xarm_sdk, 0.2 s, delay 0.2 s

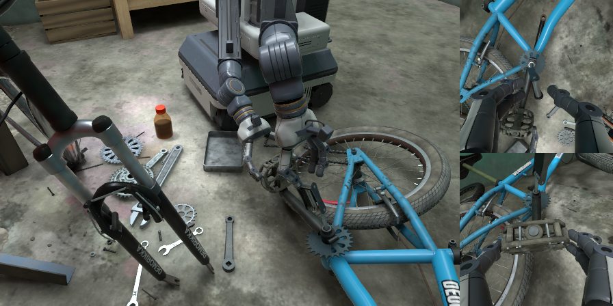R 295 643 207, -13 86 -50, 98 5 -17, 97, tips 0 -59 145, 12 55 147, -12 56 147. L 333 809 338, -18 29 -94, 97 20 -12, 34, tips 0 26 146, 12 -25 147, -12 -25 147. Camera 681 1176 821, -32 -68 -66, -90 43 0
right.set_servo_cartesian([295.3, 643.1, 207.1, -161.4, -58.3, 76.7])
right.set_gripper_position(655)
right.move_thumb(0.0, -58.8, 145.5)
right.move_index(11.5, 55.2, 146.9)
right.move_middle(-11.5, 55.7, 146.8)
left.set_servo_cartesian([332.7, 808.8, 338.1, -172.5, -18.6, 99.4])
left.set_gripper_position(226)
left.move_thumb(0.0, 26.0, 145.7)
left.move_index(11.5, -24.7, 146.9)
left.move_middle(-11.5, -24.7, 147.0)

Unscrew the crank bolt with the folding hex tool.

right.set_servo_cartesian([295.1, 645.1, 208.3, -161.2, -58.5, 76.5])
right.set_gripper_position(556)
right.move_thumb(0.0, -21.7, 142.8)
right.move_index(11.5, 21.8, 144.4)
right.move_middle(-11.5, 21.6, 144.8)
left.set_servo_cartesian([333.0, 808.4, 338.0, -160.4, -5.2, 47.1])
left.set_gripper_position(228)
left.move_thumb(0.0, 26.1, 145.6)
left.move_index(11.5, -25.5, 146.9)
left.move_middle(-11.5, -24.8, 147.0)
